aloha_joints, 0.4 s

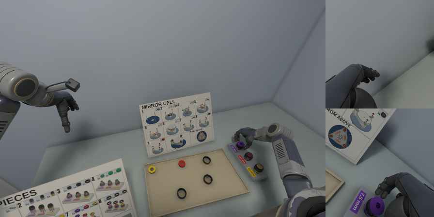R joints 73 48 -50 55 58 -61 -41, 495 -566 62, -1 0 -100, 100 1 -1, 43, tips 14 18 124, 24 76 126, 7 76 125, -10 40 66, -21 39 59. L joints 39 77 -52 92 51 -98 34, 568 210 365, 0 0 -100, -100 0 0, 96, tips 15 12 123, 21 -106 124, 4 -106 125, -13 -107 122, -28 -104 102. Torso joints 683. Base. Camera 117 -22 716, 75 -19 -63, -24 -97 0
[0.674, 1.352, -0.907, 1.609, 0.884, -1.717, 0.595, 1.00, 0.015, 0.012, 0.123, 0.021, -0.106, 0.124, 0.004, -0.106, 0.125, -0.013, -0.107, 0.122, -0.028, -0.104, 0.102, 1.282, 0.840, -0.879, 0.956, 1.011, -1.058, -0.715, 0.45, 0.014, 0.018, 0.124, 0.024, 0.076, 0.126, 0.007, 0.076, 0.125, -0.010, 0.040, 0.066, -0.021, 0.039, 0.059, 0.683, 0.000, 0.000, 0.000]

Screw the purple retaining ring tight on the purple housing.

[0.675, 1.351, -0.906, 1.610, 0.884, -1.717, 0.595, 1.00, 0.015, 0.012, 0.123, 0.021, -0.106, 0.124, 0.004, -0.106, 0.125, -0.013, -0.107, 0.122, -0.028, -0.104, 0.102, 1.096, 1.062, -0.791, 0.460, 1.338, -1.315, -1.508, 0.45, 0.015, 0.018, 0.124, 0.024, 0.076, 0.126, 0.007, 0.076, 0.125, -0.010, 0.040, 0.066, -0.022, 0.039, 0.059, 0.683, 0.000, 0.000, 0.000]
